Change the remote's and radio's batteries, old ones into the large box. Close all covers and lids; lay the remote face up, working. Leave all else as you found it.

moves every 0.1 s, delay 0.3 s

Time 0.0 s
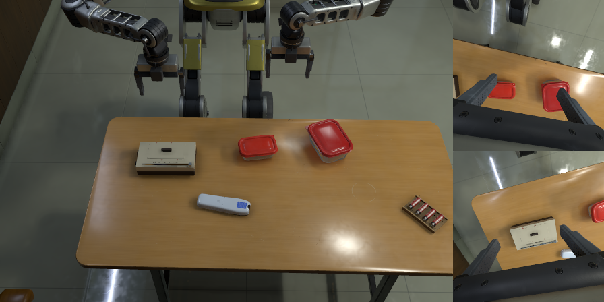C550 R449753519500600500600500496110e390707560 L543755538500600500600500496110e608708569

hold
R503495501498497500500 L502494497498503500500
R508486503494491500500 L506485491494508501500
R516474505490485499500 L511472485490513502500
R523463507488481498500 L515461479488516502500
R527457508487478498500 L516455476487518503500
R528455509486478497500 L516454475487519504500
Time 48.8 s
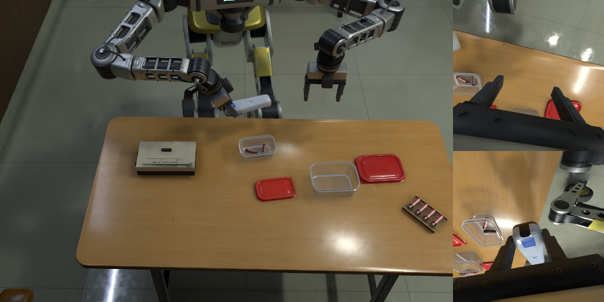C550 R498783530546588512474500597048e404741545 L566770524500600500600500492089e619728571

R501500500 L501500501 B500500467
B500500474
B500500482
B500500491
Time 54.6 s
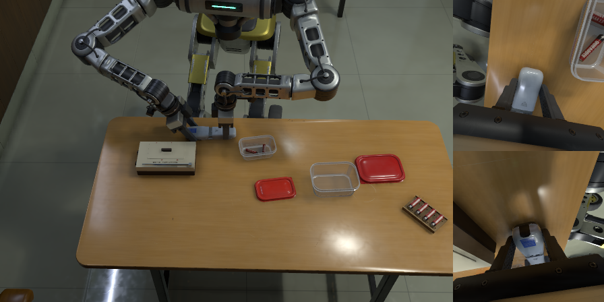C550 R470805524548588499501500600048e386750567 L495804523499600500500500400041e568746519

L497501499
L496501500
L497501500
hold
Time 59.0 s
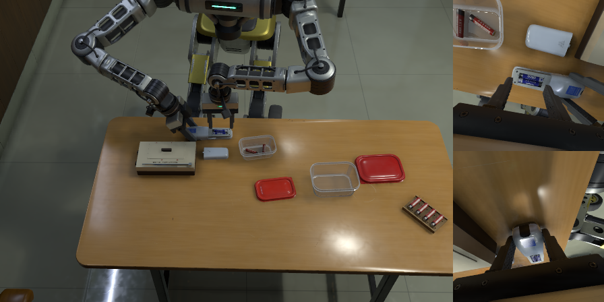C550 R469805524547588499502500600048e386749567 L491796523500600500400500500057e563736516

L498504500
L497502500
L498503500
L499505500
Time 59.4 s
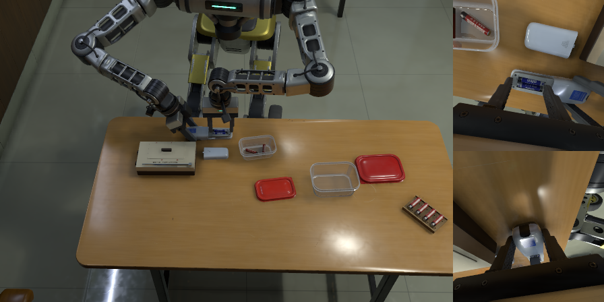C550 R469805524547588499502500600048e386749567 L491801523500600500400500501057e562738516

hold
hold
L500502500500500500493
hold
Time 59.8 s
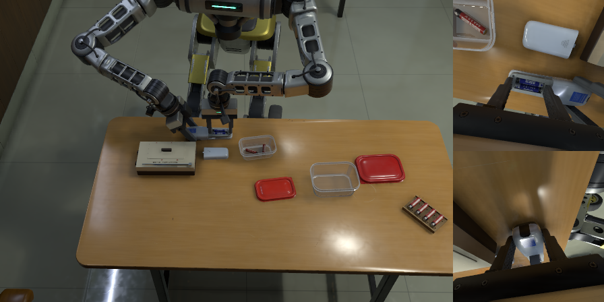C550 R469805524547588499502500600048e386749567 L490802523500600500400500501057e562739516

hold
L500501500
hold
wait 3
L500502500500500499493
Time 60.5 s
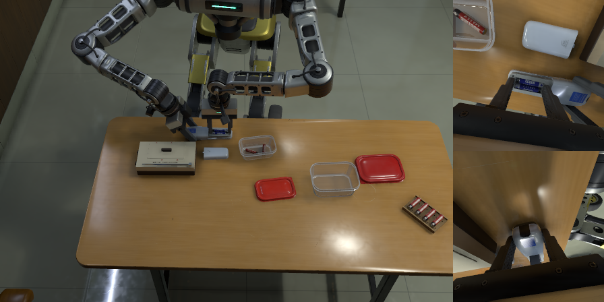C550 R469805524547588499502500600048e386749567 L490802523499600500400499501050e562739516

hold
hold
L501501500
hold
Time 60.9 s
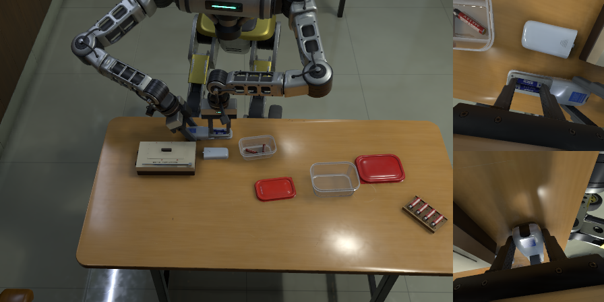C550 R469805524547588499502500600048e386749567 L490802523500600500400500501044e561739516

L501501500500500500500
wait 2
L501500500
L501498500
L500496500
L500495500
L500495500
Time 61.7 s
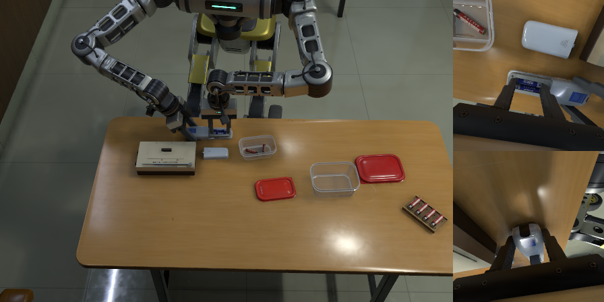C550 R469805524547588499501500600048e386749567 L490802523500600500400500501044e561739516

L500496500
hold
L500500500500500500519
hold
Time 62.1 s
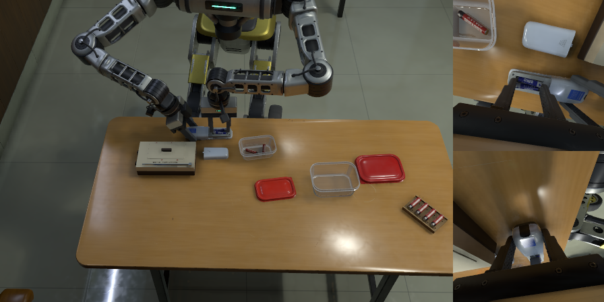C550 R469805524547588499501500600048e386749567 L490800523500600500400500501044e561738516

hold
hold
hold
hold
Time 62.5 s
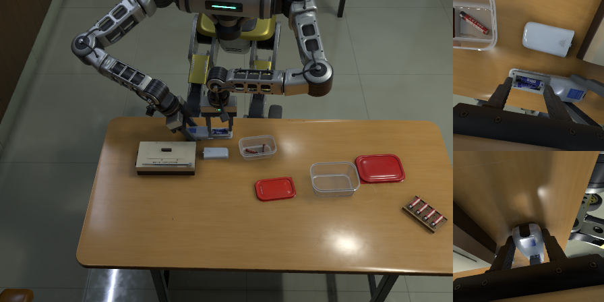C550 R469805524547588499501500600048e386749567 L490800523500600500400500501063e561738516

L499494499500495500500
L499488499500488500460
L497483500500477500460
L495482499500465500461
L494483499500458500500
